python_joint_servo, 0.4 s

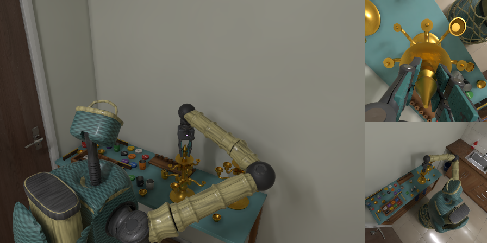R joints 113 34 96 114 -64 -99 -144, 571 -22 302, 0 0 -100, -73 68 1, 26. Torso joints 517. Camera -462 -869 1174, 68 57 -46, 66 -75 4
arm.servo_j([1.979, 0.602, 1.669, 1.997, -1.119, -1.721, -2.517])
arm.gripper.move(0.026)
torso.move(0.517)

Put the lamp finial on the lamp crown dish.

arm.servo_j([1.970, 0.606, 1.656, 2.015, -1.135, -1.702, -2.512])
arm.gripper.move(0.000)
